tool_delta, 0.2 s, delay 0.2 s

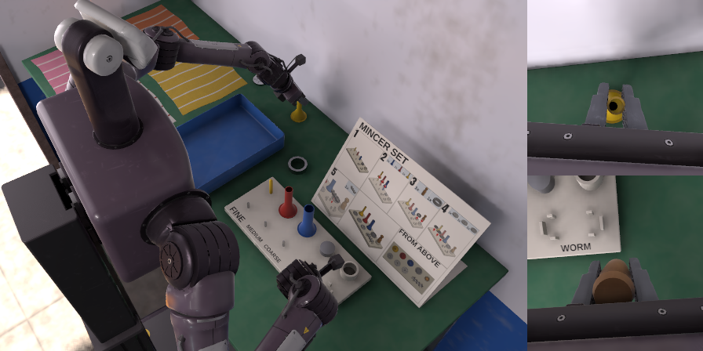R 111 1134 485, 27 94 21, 62 0 -79, 32. L 113 1192 1196, 51 82 26, 45 0 -90, 15. Base. Camera 1267, -1 80 60, 100 1 0

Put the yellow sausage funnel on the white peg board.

R500500500500500500494 L508500485500500500495
